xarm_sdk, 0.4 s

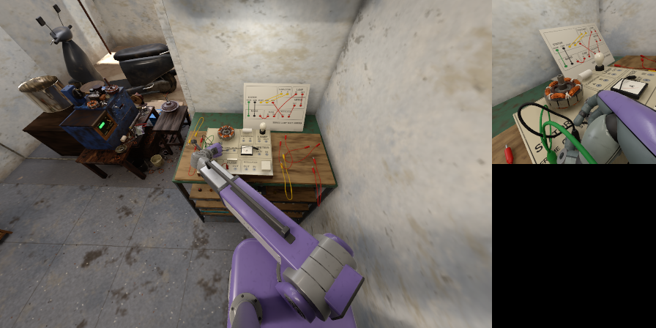R 671 397 928, 64 37 -67, 50 -87 0, 3, tips 20 30 105, 19 63 105, 7 33 77, -8 29 69, -17 31 61. Base. Head 2 55. Camera 28 175 1666, 58 2 -82, 4 -100 0
arm.set_servo_cartesian([670.6, 397.1, 928.2, -179.8, -48.0, 29.8])
arm.set_gripper_position(25)
arm.move_thumb(19.9, 30.4, 104.9)
arm.move_index(18.8, 63.5, 104.6)
arm.move_middle(7.0, 32.8, 77.1)
arm.move_ring(-8.2, 29.3, 69.2)
arm.move_little(-17.2, 31.2, 60.6)
base.move(0.0, 0.0, 0.0)
head.move(2.2, 54.6)

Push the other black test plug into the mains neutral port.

arm.set_servo_cartesian([663.5, 393.0, 933.8, -179.8, -48.0, 29.8])
arm.set_gripper_position(56)
arm.move_thumb(17.2, 29.4, 103.6)
arm.move_index(17.9, 65.0, 104.7)
arm.move_middle(5.9, 35.8, 85.3)
arm.move_ring(-8.4, 30.9, 74.9)
arm.move_little(-17.7, 31.1, 68.5)
